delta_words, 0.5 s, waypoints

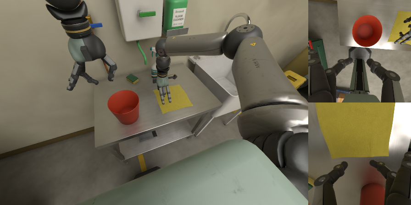R 48 537 514, 0 100 1, 31 1 -95, 54, tips 0 -39 145, 23 102 130, 0 33 146, -23 102 130. L -189 255 310, 0 100 0, 94 0 35, 34, tips 0 27 145, 23 -100 131, 0 -25 147, -23 -101 131. Camera 631, 0 79 62, 100 0 0

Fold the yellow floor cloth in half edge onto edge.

R right 45 down 2 near 4 tipnear 1 tipleft 1 close 17t500511500i500499499m500493500r500500499 L right 52 down 61 away 24 tipnear 1 ccw 17 tipright 3 open 1t500500500i500497497m500500500r500497497
